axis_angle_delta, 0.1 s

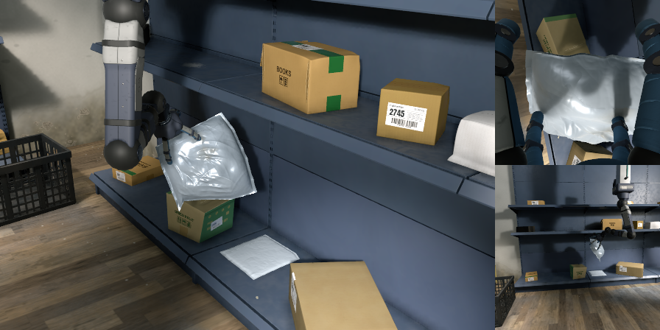R 234 254 633, 50 54 -67, 73 -69 -1, 150, tips 0 -86 147, 86 0 146, 0 85 147, -86 0 147. Base. Camera -509 -1260 1217, 52 76 -38, 83 -56 1

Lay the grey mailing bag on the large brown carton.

position: 0.2 -0.2 0.1; rotation: -0.53 -0.84 0.08 0.7; gripper: 15.0; thumb: 0.0 -0.1 0.0; index: 0.0 0.0 0.1; middle: 0.4 0.2 -0.1; ring: 0.1 0.0 0.0
base: -0.1 0.9 0.0
